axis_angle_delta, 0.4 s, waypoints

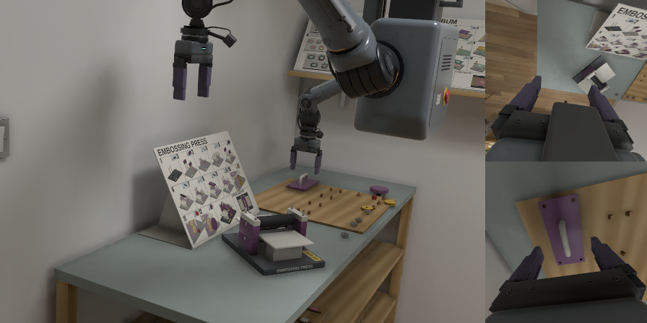R 473 -611 935, -1 1 -100, -100 0 1, 92. L 432 315 1300, 0 0 -100, 0 -100 0, 94. Base. Camera -300 1456 1459, 44 -87 -23, -88 -47 8

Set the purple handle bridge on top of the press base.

right position: 0.1 -0.1 -5.2; rotation: -0.50 -0.75 0.43 0.6
left position: 0.0 0.0 0.0
base: 0.0 0.0 0.0
